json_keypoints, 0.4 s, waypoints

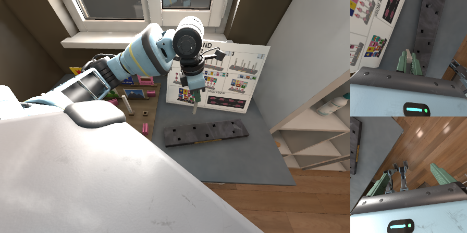R 375 -270 287, 1 1 -100, -1 -100 -1, 110. L 500 177 162, 17 -19 -97, -75 -66 0, 11. Base. Head 38 54. Camera 191 45 481, 46 36 -81, 61 -79 0
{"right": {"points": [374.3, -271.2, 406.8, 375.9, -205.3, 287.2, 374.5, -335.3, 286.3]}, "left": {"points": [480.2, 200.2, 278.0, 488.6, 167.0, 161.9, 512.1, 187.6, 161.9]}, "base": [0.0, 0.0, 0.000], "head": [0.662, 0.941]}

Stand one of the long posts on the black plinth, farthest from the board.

{"right": {"points": [374.1, -271.3, 406.8, 375.7, -205.4, 287.4, 374.3, -335.4, 286.3]}, "left": {"points": [561.4, 58.7, 268.4, 576.8, 29.9, 152.5, 591.0, 44.1, 152.6]}, "base": [-0.1, -0.1, 0.000]}
